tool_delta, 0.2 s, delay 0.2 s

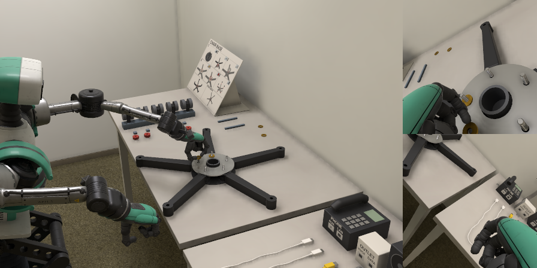R -173 770 904, 0 100 0, 80 0 60, 17, tips 16 24 106, 17 69 108, 6 44 75, -10 40 67, -19 34 62. L -37 896 1517, 9 100 -1, -75 7 -66, 9, tips 18 -30 107, 18 -63 109, 6 -44 64, -10 -42 57, -21 -41 52. Base. Camera 954, -1 46 89, 100 3 0

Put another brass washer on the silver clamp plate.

R500500500500500500499t501501500i500500500m500501500r500500500l501500500 L500500502500500500491t500497499i501505497m500500500r500499500l501500500 B500500500
